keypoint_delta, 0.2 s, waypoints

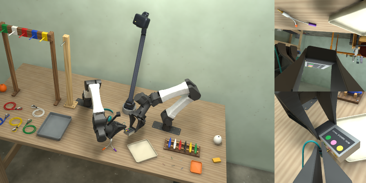R 49 1371 1318, 80 52 31, 40 -6 -91, 6. L 107 1403 1332, -50 55 -67, 80 -2 -61, 43. Camera 1502, 6 63 77, 100 -9 0

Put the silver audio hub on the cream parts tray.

R503493495503500495499501505 L498495499494498505509498492
